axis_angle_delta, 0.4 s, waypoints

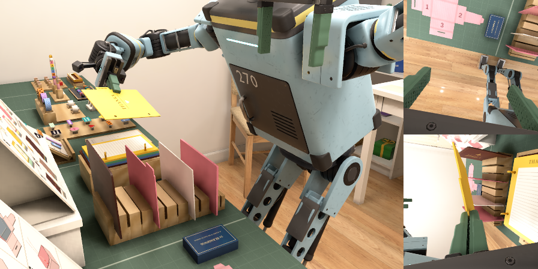R 454 -183 226, 12 94 -31, 30 -33 -89, 1. L 329 353 402, 0 0 -100, 0 -100 0, 110. Base. Camera 738 810 506, -45 -81 -38, -87 49 0

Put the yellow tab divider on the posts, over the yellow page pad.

right position: 0.4 -0.3 -7.9; rotation: 0.55 0.56 -0.63 22.6; gripper: 0.0
left position: 0.0 0.0 0.0; rotation: 0.65 0.76 0.04 0.1
base: 0.0 0.0 0.0
